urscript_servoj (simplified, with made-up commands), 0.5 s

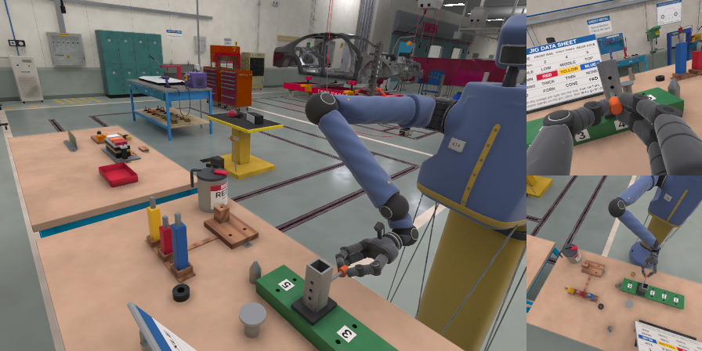R joints 96 6 -127 116 -23 -95 -105, 774 162 114, 97 20 -10, 17 -95 -28, 9, tips 0 -17 176, 15 15 178, -15 14 178. Torso joints 822. Base. Camera 1261 673 657, -36 -85 -39, -93 38 5
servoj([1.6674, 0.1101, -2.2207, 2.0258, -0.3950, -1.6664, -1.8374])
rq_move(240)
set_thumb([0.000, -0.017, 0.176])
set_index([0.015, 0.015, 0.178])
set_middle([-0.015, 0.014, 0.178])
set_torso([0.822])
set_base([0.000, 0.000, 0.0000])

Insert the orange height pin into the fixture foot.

servoj([1.7087, 0.0840, -2.2724, 2.0155, -0.3912, -1.6474, -1.7770])
rq_move(255)
set_thumb([0.000, -0.003, 0.170])
set_index([0.015, 0.004, 0.174])
set_middle([-0.015, 0.004, 0.175])
set_base([0.000, 0.000, -0.0002])
